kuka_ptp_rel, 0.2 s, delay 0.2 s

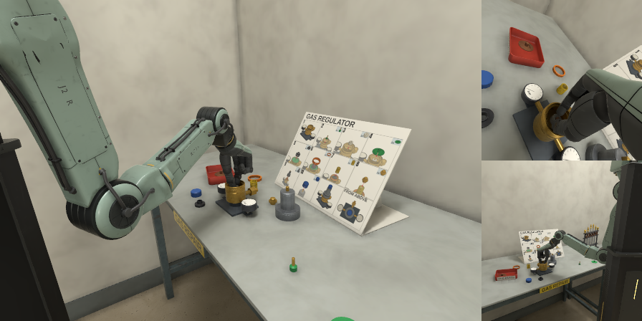R joints -60 4 108 2 -74 -3, 319 462 885, 1 2 -100, 45 89 2, 1, tips 20 41 148, 21 71 149, 8 53 89, -13 49 79. Torso joints 708. Base. Camera 365 -385 1235, -3 95 -31, 100 1 -6

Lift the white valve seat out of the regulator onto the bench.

PTP_REL {A1 -0.03, A2 0.06, A3 0.39, A4 -0.03, A5 -0.43, A6 0.05}
GRIP(0.0)
SET_thumb({thumb_x 0.8, thumb_y 2.6, thumb_z -1.2})
SET_index({index_x 1.2, index_y -1.6, index_z -0.4})
SET_middle({middle_x 0.0, middle_y 0.3, middle_z -1.7})
SET_ring({ring_x 0.0, ring_y 0.1, ring_z -1.5})
